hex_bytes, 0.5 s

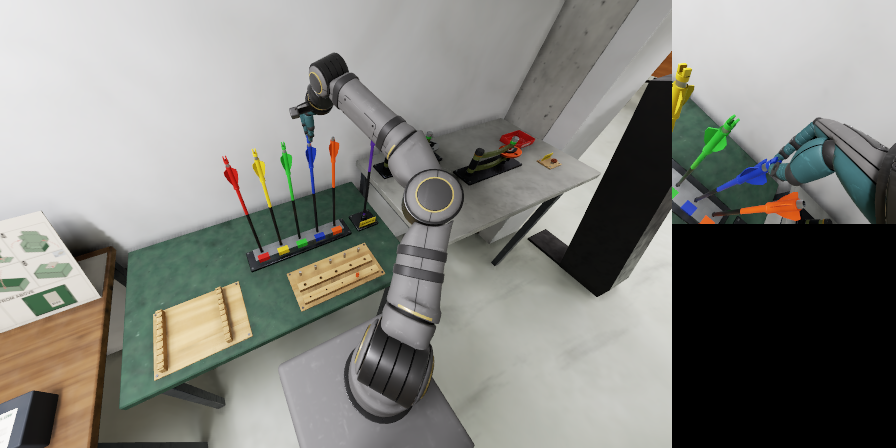R -74 376 638, -2 100 2, -43 -3 90, 0, tips 13 31 105, 14 47 106, 6 37 57. Base. Camera 825, 0 76 65, 100 0 0

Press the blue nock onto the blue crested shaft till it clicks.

8008017DB800800800FFF800800800800800800800800800800800800
